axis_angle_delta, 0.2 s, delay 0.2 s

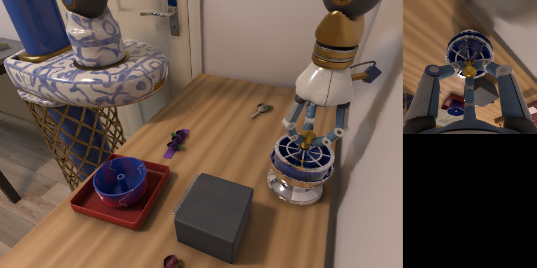R 658 -97 943, 0 1 -100, 18 -98 -1, 22, tips 0 -19 146, 16 8 145, -17 9 145. Base. Camera 643 -525 1256, -35 70 -62, 90 43 -3

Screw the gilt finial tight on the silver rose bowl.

position: -0.1 -0.2 0.2; rotation: -0.17 0.11 0.98 2.5; gripper: 0.9; thumb: 0.0 -0.1 0.0; index: 0.1 0.0 0.0; middle: 0.0 0.1 0.0
base: 0.0 0.0 0.0
